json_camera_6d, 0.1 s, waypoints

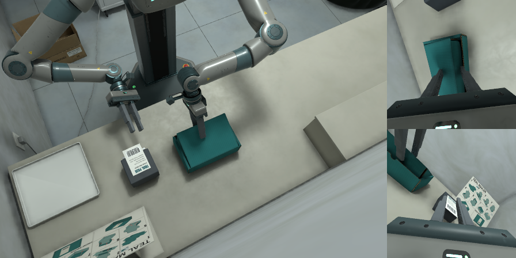R -229 -2 1175, 42 89 -20, -67 15 -72, 30. L 24 5 1207, 15 69 71, -42 -60 68, 55. Base. Camera 2084, 5 -36 -93
{"right": {"position": [-0.229, -0.002, 1.175], "rotation": [0.610, -0.437, -0.661, -0.673, 0.154, -0.723], "gripper": 0.030}, "left": {"position": [0.024, 0.005, 1.207], "rotation": [-0.897, 0.396, -0.196, -0.415, -0.605, 0.679], "gripper": 0.055}, "base": [0.000, 0.000, 0.000]}

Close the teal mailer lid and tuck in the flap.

{"right": {"position": [-0.263, -0.004, 1.180], "rotation": [0.786, -0.471, -0.400, -0.451, 0.005, -0.892], "gripper": 0.030}, "left": {"position": [0.023, 0.006, 1.217], "rotation": [-0.893, 0.403, -0.199, -0.449, -0.825, 0.345], "gripper": 0.066}, "base": [0.000, 0.000, 0.000]}
